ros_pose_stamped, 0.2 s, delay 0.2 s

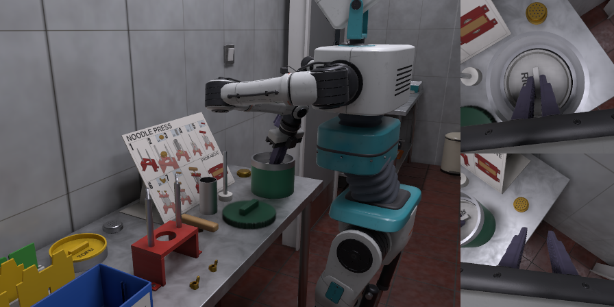R 453 -254 207, 40 25 -88, 54 -84 0, 40. L 354 -46 90, 39 -13 -91, -32 -95 0, 11. Base. Camera -319 1171 564, 55 -78 -29, -82 -58 -1
right_pose: {position: {x: 0.4534, y: -0.2536, z: 0.2069}, orientation: {x: -0.932, y: -0.271, z: -0.234, w: 0.066}}
right_gripper: {position: 0.0400}
left_pose: {position: {x: 0.3537, y: -0.0456, z: 0.0904}, orientation: {x: 0.965, y: -0.158, z: 0.205, w: 0.032}}
left_gripper: {position: 0.0115}
base: {forward: 0.0000, left: 0.0000, turn_left: 0.000}

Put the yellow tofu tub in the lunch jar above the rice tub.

right_pose: {position: {x: 0.4533, y: -0.2536, z: 0.2069}, orientation: {x: -0.932, y: -0.271, z: -0.234, w: 0.066}}
left_pose: {position: {x: 0.3537, y: -0.0457, z: 0.0947}, orientation: {x: 0.965, y: -0.158, z: 0.206, w: 0.034}}
left_gripper: {position: 0.0245}
base: {forward: -0.0002, left: 0.0000, turn_left: 0.000}
